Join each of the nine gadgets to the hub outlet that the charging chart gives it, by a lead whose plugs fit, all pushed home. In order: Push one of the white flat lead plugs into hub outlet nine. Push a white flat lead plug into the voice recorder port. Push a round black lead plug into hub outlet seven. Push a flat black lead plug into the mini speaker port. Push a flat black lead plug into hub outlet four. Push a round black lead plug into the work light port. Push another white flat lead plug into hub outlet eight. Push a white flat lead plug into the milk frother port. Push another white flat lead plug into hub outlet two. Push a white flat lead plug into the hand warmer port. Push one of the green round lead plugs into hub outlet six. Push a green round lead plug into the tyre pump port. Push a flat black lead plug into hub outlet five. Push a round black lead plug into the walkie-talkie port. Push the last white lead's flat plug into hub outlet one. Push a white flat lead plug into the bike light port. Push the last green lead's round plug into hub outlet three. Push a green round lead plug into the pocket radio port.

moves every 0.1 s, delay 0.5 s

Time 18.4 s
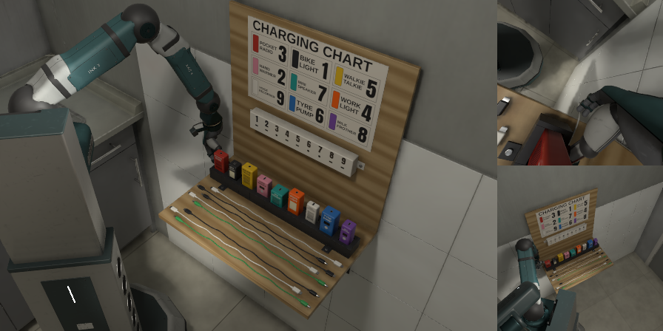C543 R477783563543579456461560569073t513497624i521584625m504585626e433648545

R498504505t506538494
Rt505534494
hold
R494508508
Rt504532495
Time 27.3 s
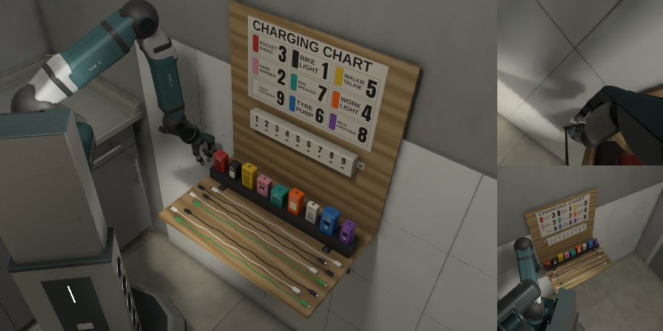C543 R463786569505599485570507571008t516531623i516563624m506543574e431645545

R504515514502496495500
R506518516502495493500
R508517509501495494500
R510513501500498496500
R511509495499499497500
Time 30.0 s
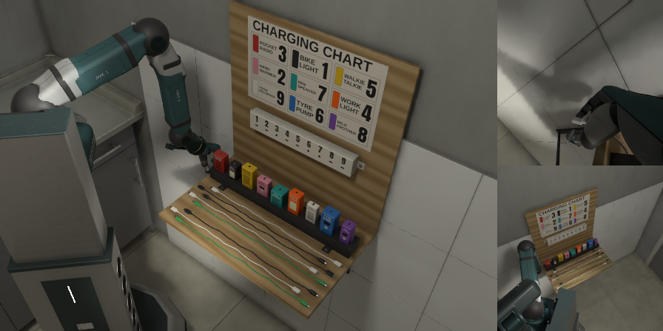C543 R470798569519596481559504581014t515527624i515567625m506544574e436658547

hold
R502499501501501501500
R504498502501503501500
R504498503502503501500
R504498503502503501500
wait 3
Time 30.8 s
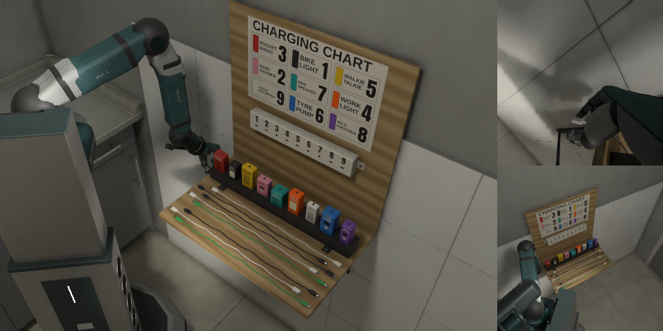C543 R470798569519596481559504580014t515527624i515567625m506544574e436658547

Rt500505500i500497500
hold
Rt500505500i500497500
Rt500504500i500496500
Rt500504500
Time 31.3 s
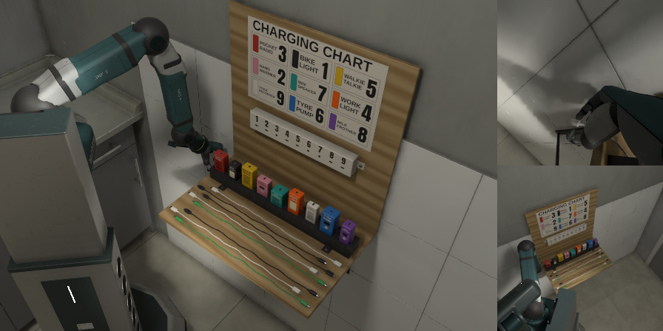C543 R472797570517597482562503578014t515527624i515567625m506544574e436658547

Rt500504500i500496500
Rt499504500i500496500
Rt500504500
Rt500501499i500499499
Rt501505498i501495498m500500498
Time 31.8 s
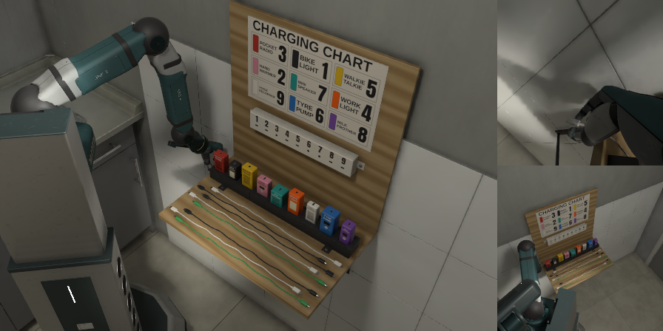C543 R472797570517597482562503578007t515532624i515564625m506543574e436658547

Rt501508497i501492497m500500497
Rm500500497
Rm500500497
Rm500500497
Rt500504499i500497499m500500497
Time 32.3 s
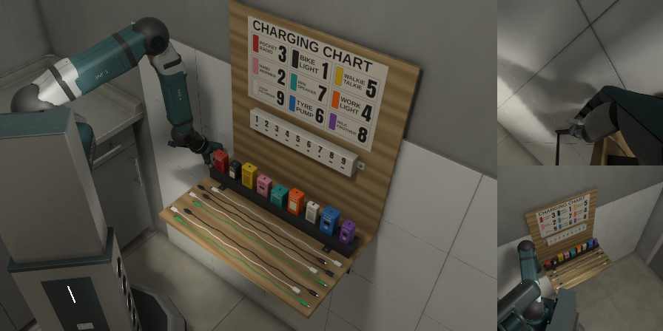C543 R472797570517597482562503578002t515536625i515561625m506543574e436658547

Rt499498502i499503502m500500505
hold
Rt500500502i500501502
Rt500503501i500498501
Rt500505500i501496500
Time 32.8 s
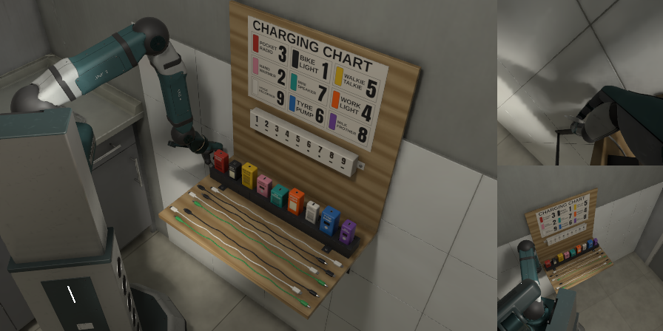C543 R472797570517597482562503578000t516542622i517554623m506544570e436658547

Rt500506500i501495500
Rt500504499i500495499
Rt501507497i501491497m500500497
Rt501509497i502490497
Rt501506498i501493498
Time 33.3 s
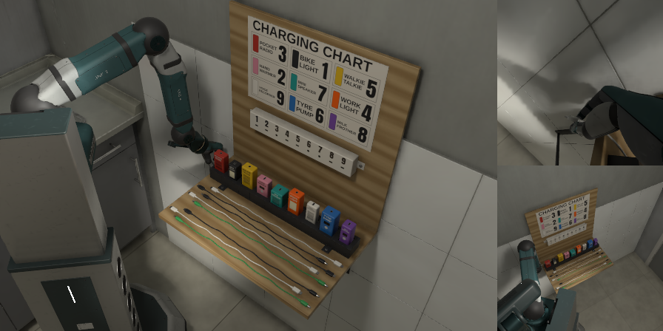C543 R472797570517597482562503578000t515541625i516557626m506544574e436658547

R499500501t501497500i500502500m500500501
R498499501t500487500i498511500m500500502
R497499502t500484499i499513499m500500503
R497499502501500500500
R497499503
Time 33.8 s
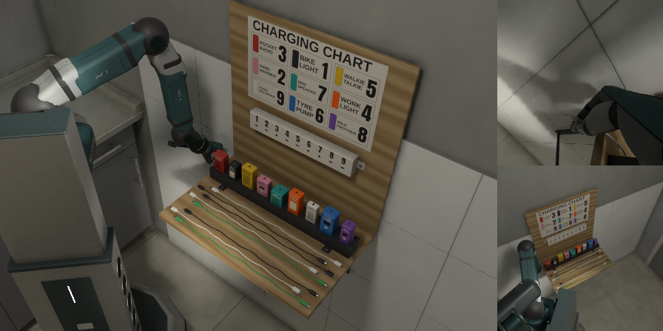C543 R472797570517597482562503578000t515543625i516554626m506544572e436658547

R497498503
R496497504500500501500
R494496505501500501500
R493495505
R493494505501500501500
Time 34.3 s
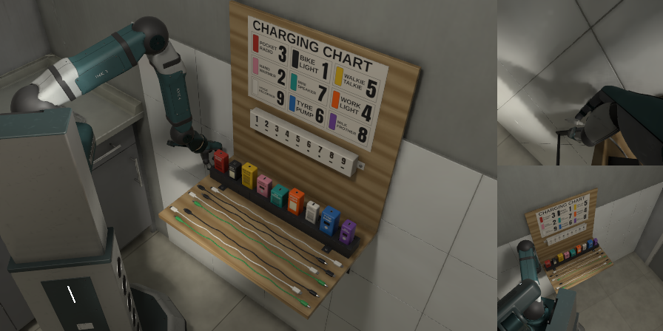C543 R471797571517597483562503578011t515529624i516565625m507544574e435657547

R492493506501500501500
R493493506501500501500
R494495505
hold
R499499501500500500500
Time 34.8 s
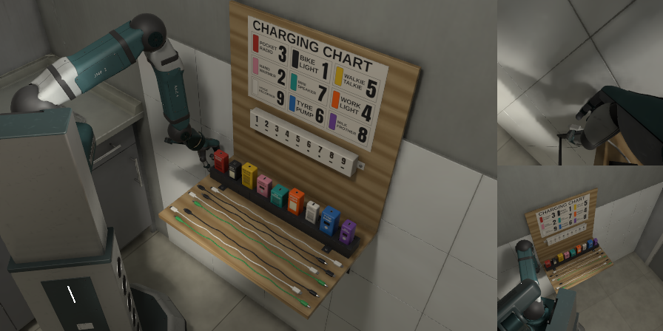C543 R468795573516597484562502578014t515526624i515567625m507544575e434655549

hold
hold
hold
R494486487502506502500
R490475476504510503500
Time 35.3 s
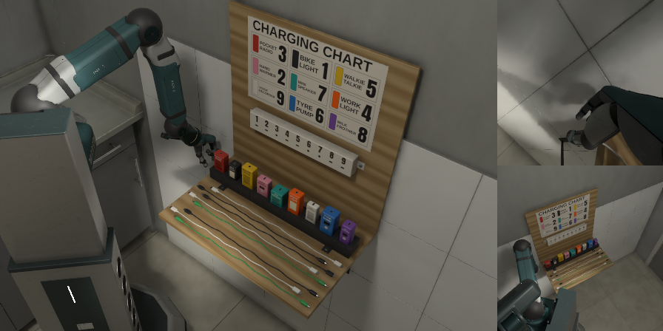C543 R465793575515598486562502578014t515526624i515567625m507544575e432653550

R492480481503508502500
hold
R501500499
hold
hold
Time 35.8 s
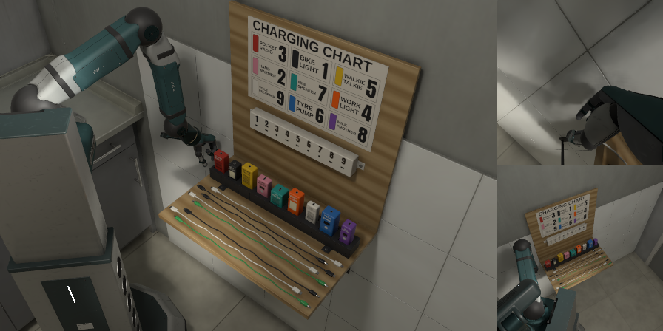C543 R464791574513598486564502577014t515526624i515567625m507544575e431650549

hold
R501505504500498499500
R502512508500496498500
R504518512500494496500
R506521515499493494500
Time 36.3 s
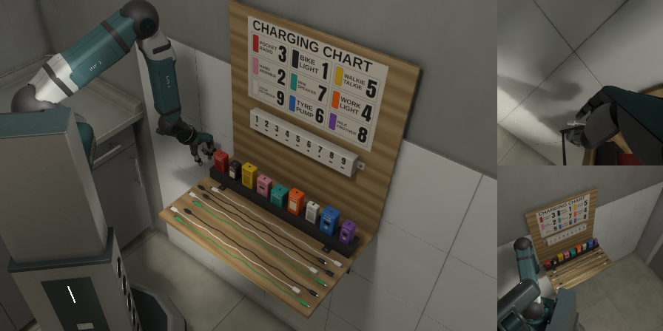C543 R462786569510599488569501572014t515526624i515567625m507544575e431645546

R508520510499494495500
R510516502499497496500
R512511495499499497500
R511508492498500498500
R507504492
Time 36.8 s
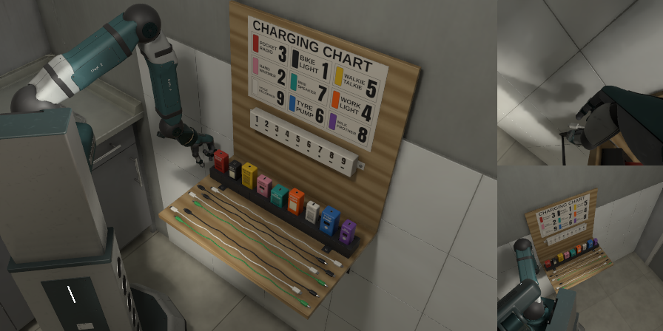C543 R464790572514598488566499575014t515526624i515567625m507544575e432650548

R501503491499500499500
R498501493
R498500495
hold
hold
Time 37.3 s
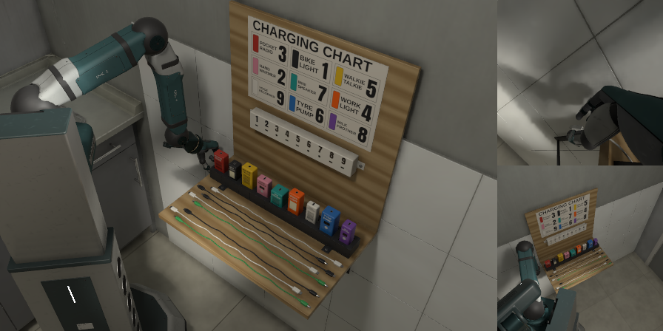C543 R469798573521597487561497579014t515526624i515567625m507544575e435659549

R500500500500500500500
hold
hold
hold
hold
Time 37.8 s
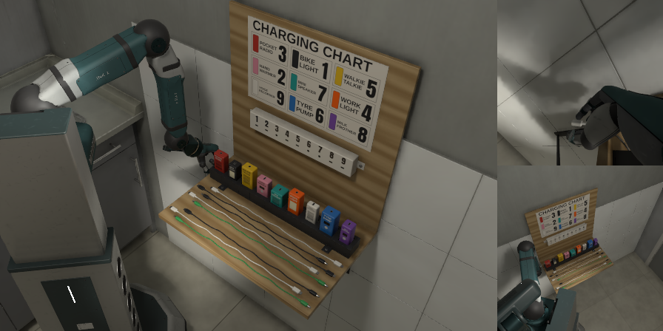C543 R469798570522596486561497579014t515526624i515567625m507544575e436659548

hold
R503499501499501502500
R506498502499502505500
R507497502499503506500
R506497502499503505500
R504497502499502503500
hold
R500500500
R500500500500500500500
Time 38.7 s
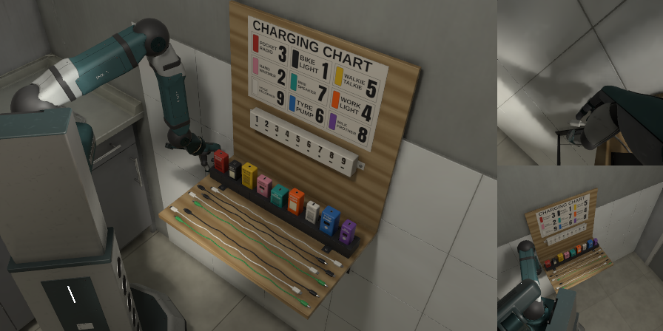C543 R471798570518597484563501578014t515526624i515567625m507544575e436659547

R500500500t500505500i500496500
hold
Ri500496500
Rt500504500i500496500
Ri500496500
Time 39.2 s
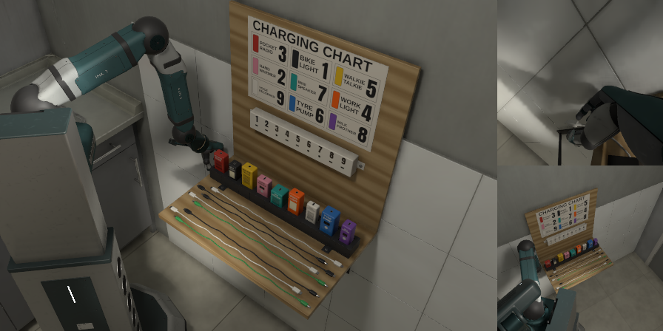C543 R472797571514598483565504576014t515526624i515567625m507544575e436657547

Rt500503500i500496500
Rt500503500i500496500
Rt500504500i501495500
Rt500502499i500497499m500500499
Rt501506498i501494498m500500497
